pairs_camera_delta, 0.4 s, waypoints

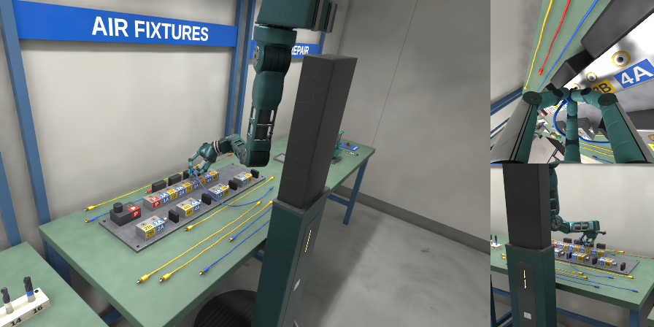R -240 47 1394, -61 79 8, 76 61 -22, 7, tips 0 -14 152, 6 4 149, -12 7 152. Base. Camera 730, 12 -90 -41

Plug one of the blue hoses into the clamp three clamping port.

position x=-1 y=+1 z=+2 grip=-7 thumb thumb_x=+0 thumb_y=+3 thumb_z=-1 index index_x=+0 index_y=+1 index_z=+0 middle middle_x=+4 middle_y=-5 middle_z=-2 | base forward=+0 left=+0 turn_left=+0.0
